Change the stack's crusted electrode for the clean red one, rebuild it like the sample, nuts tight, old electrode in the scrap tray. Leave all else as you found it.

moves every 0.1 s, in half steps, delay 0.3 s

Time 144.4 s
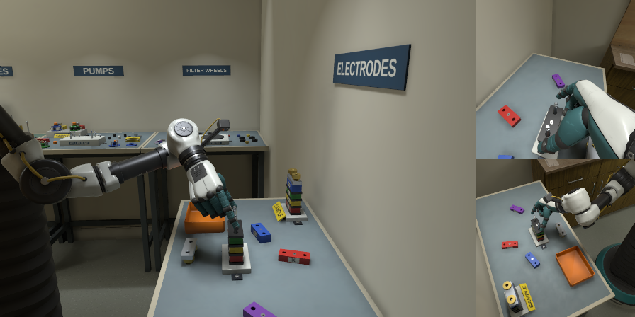C515 R502582422553585504506501400061t515495625i515598625m506543574r490540566l479539560e400558421

R498498501
hold
hold
Rt501504500i500495500
hold
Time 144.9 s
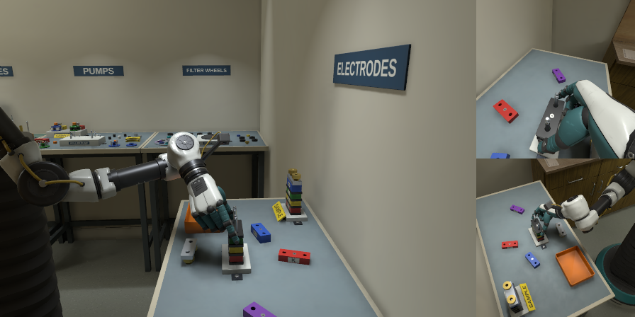C515 R502586422553585504506501400061t515495625i515598625m506543574r490540566l479539560e399559422

Rt500504500i500496500
Rt500504500i500496500
Rt500504500i500496500
Rt500501500i499500500
Rt500506501i500495501m500500499l500500499
Rt500511501i501489501m500500497r500500497l501500497
Rt500515501i501485501
Rm500500497r500500497l501501497
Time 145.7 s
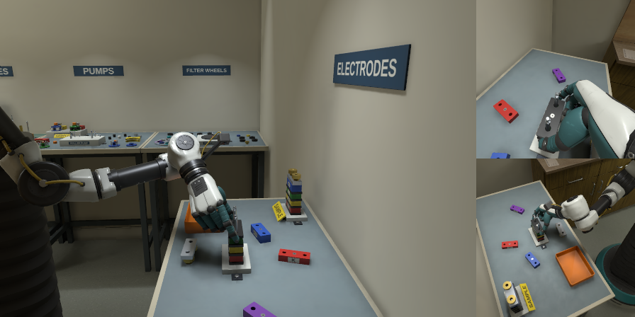C515 R502586422553585504506501400053t515500624i515593625m506543574r490540566l479539560e399559422

Rm500500497r500500497l501500497
Rm500500497r500500497l500500498
R497494499i501486500m500500497r500500497l500500498
R497486499t501514500m500500497r500500497l500500498
R498472501
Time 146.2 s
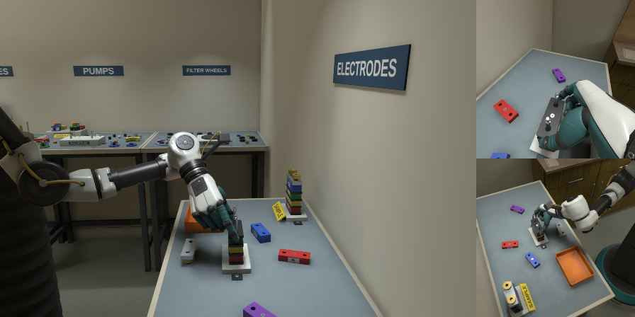C515 R502586422553585504506501400051t515501625i515591626m506543569r490540561l479539555e399559422

R498450501m500500497r500501498l500501498
R496430502
R497420504
R501422506m500501498r499501499l500501499
R508438516500496500500
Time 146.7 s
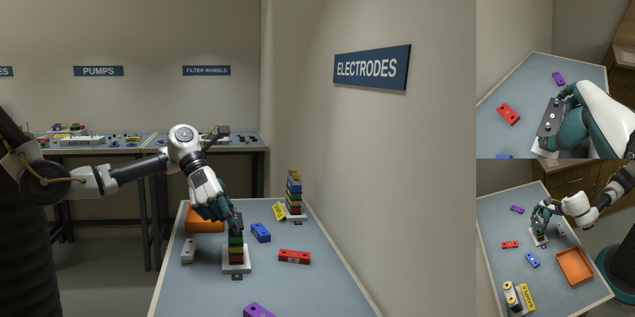C515 R502577422553585504506501400051t515501625i515591626m506543565r491541558l479540552e401557421

R514460527500492500500
R523492544500488500500m500501499r500502499l500501500
R531516560500484500500
R538536573500482500500
R541546575500480500500
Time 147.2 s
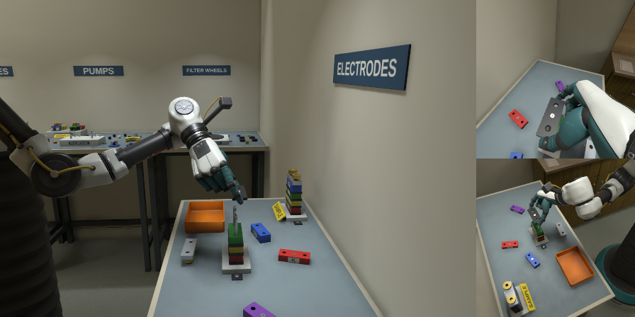C515 R505565426553585506509501400051t515501625i515591626m506544563r490541557l478541551e406554424

R540558572499480498500
R536568565499482498500
R526582550502486499500
R518590535502490499500
R507584517
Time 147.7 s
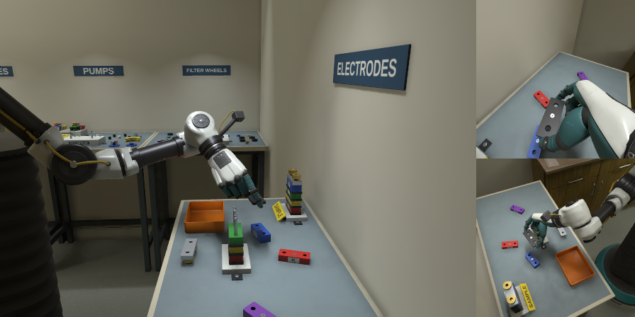C515 R516579446551585514527500404052t515501625i515591626m506545562r490543556l478542551e409551440

R499570507
R497546499
R497526499
hold
R496500500
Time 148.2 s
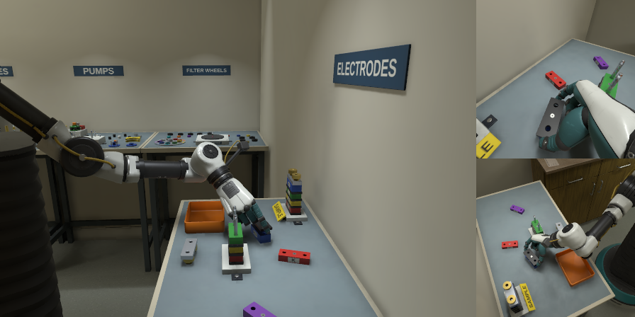C515 R519599451550585517531501405052t515501625i515591626m506545562r490543556l478542551e410548445

hold
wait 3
Rt501511501i500490501
Rt500504500i500497500
Rt500499500i500501500
Rt500497500i500503500
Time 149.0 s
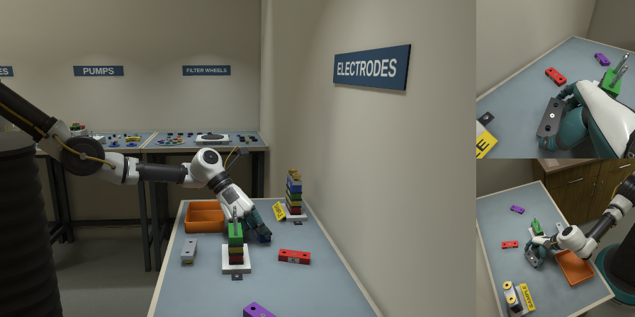C515 R519600451550585517531501405053t515501624i515592625m506545562r490543556l478542551e410548445

Rt500495500i500504500
Rt500495500i500505500m500499505r500498503l501498502
Rm500498507r500498506l500499503
Rt500499500m500499508r500499504l501498505
R498492501m500500506r500500502
R498480501m500500505r500500502l500500502
R497460499l500500502
R492432493500502500500r500500502
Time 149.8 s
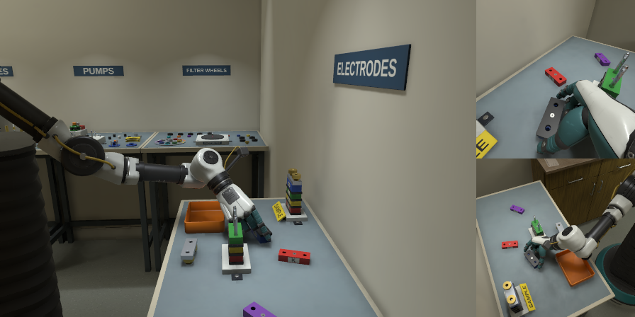C515 R519601451550585517531501405061t515495624i515599625m506543570r490541561l479540555e410548445

R488410486500504500500r500500502l500500502
R481398472500508500500r500500502l500500502
R472400458500512500500r500500502
R464408444498514501500
R460418435498516501500r500499501l501499501
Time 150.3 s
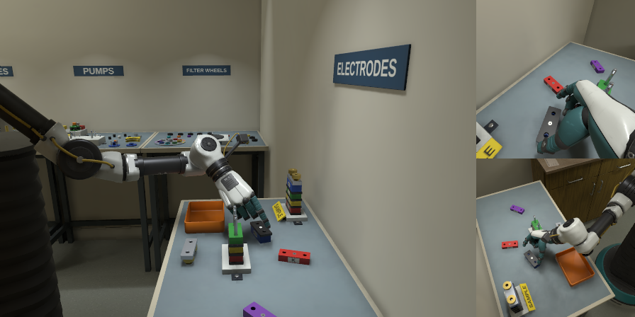C515 R518586448551585516529501404061t515495624i515599625m506543574r490541564l478540558e408551441

R457424430500518500500r500499501
R457430430500520500500
R461450439498518501500
R468476451498514501500
R477514465498510501500
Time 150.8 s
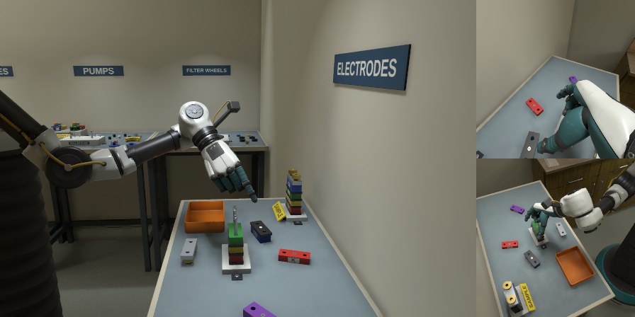C515 R509565433552585509516501401061t515495624i515599625m506543574r490540566l479539560e408553429

R484546474499508498500
R491578487
R494596497
R496590502
R496574502
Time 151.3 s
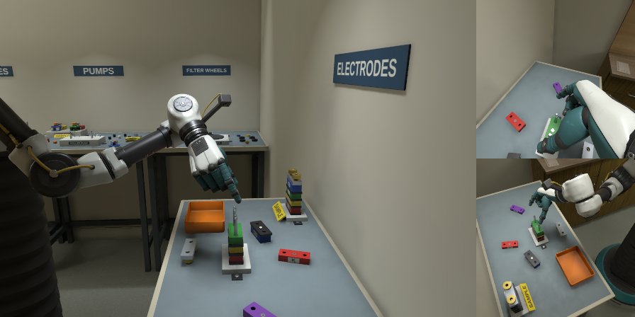C515 R503567422553585503506500400061t515495624i515599625m506543574r490540566l479539560e404556421

R498546501500500500500
R496528500
R497508499
hold
R498496501
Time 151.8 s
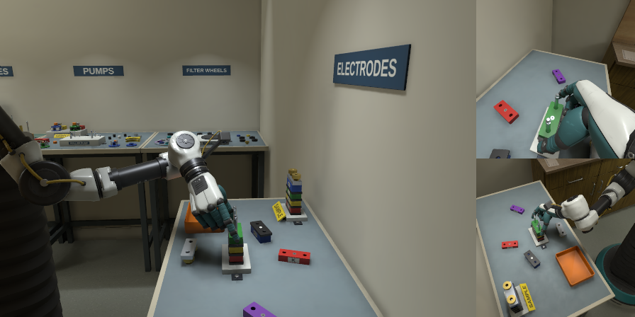C515 R502586422553585503506500400061t515495624i515599625m506543574r490540566l479539560e399559422

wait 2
Rt500505500i500495500
hold
Ri500496500
Rt500504500i500496500
Rt500504500i500496500
Rt500504500i500496500
Rt500504500i500496500
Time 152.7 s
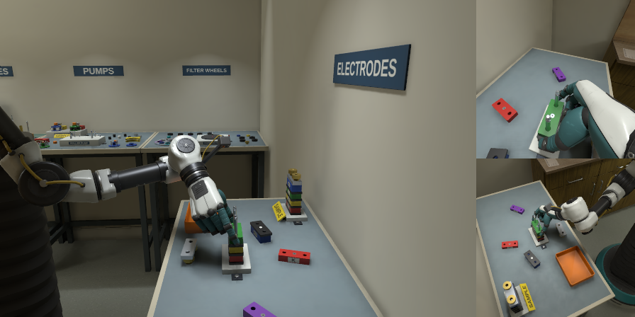C515 R502588422553585503506500400053t515500625i515593626m506543574r490540566l479539560e399559422

Rt500504500i500496500
Rt499500500i499500500
Rt500505500i500495500r500500499l500500499
Rt500511500i500489500m500500497r500500497l500500497
Rt501515500i501485500l501500497
Rm500500497r500500497
Rt501516499i501485499m500500497r500500497l501501497
R498490501m500500497
R498478501m500500497r500500497l500500498
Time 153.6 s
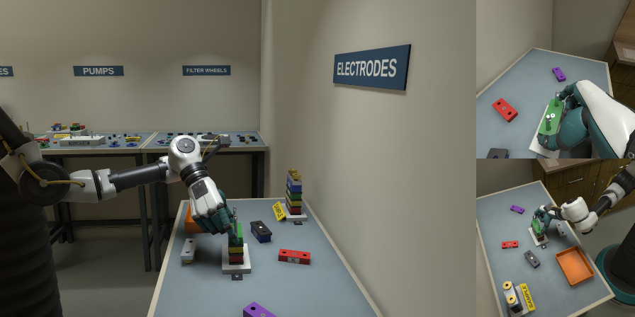C515 R502588422553585503506500400045t515505624i515587626m506543571r490540563l479539557e399559422

R498458501t500516500m500500497r500500497l500500498
R498436501
R496422502m500500497r500501498l500501498
R496418502
R500422504
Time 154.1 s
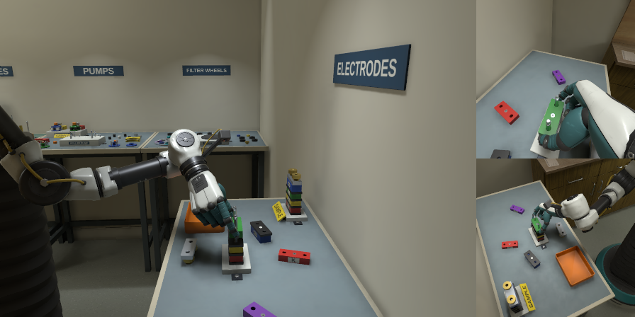C515 R502581422553585503506500400045t515505624i515587625m506544566r491540559l479539553e401558422

R506432511500498500500m500501498r499501499l500501499
R510456524500494500500
R517486536500490500500
R526520550500486500500m500501500r500501499l500501499
R533546559500484500500
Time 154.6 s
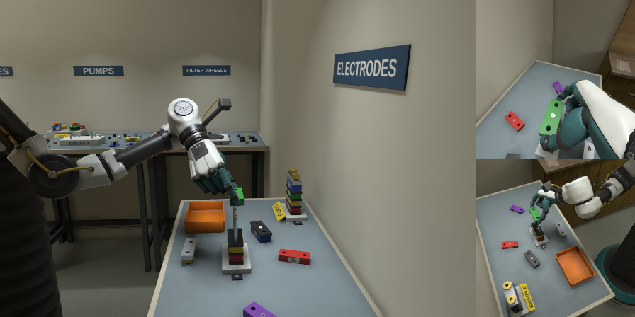C515 R504564424553585504508500400045t515505625i515587625m506544563r490541557l479541552e406554424

R538564568500482500500
R540568572499482498500
R537570571499482498500
R533570564501482497500
R525570548502486499500
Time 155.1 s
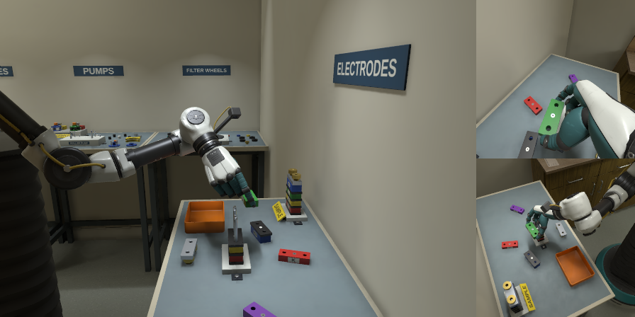C515 R513576440551585511521500402046t515505625i515587625m506545563r490542556l478542551e407552436

R514566527502492499500
R504556512
R498538505
R496516502
R497502499
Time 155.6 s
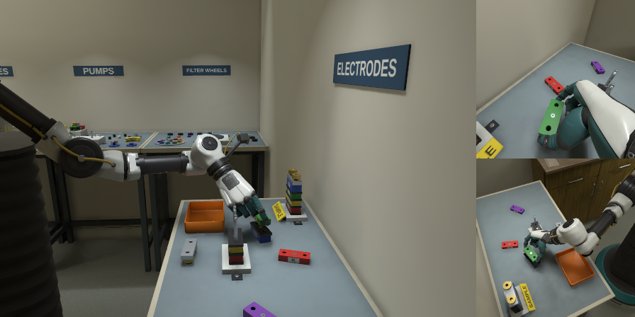C515 R519594450550585516531500405046t515505625i515587625m506545563r490542556l478542551e410549444

hold
R497496499
hold
Rt501512500i501489500r500501500
Rt500504500i500496500
Rt500499500i500501500r500499500
Rt500497500i500503500r500499500
Rt500495500i500505500
Rt500489500i500512500m500499505r500499504l500498504
Rt500493500i500509500m500500506l500499503
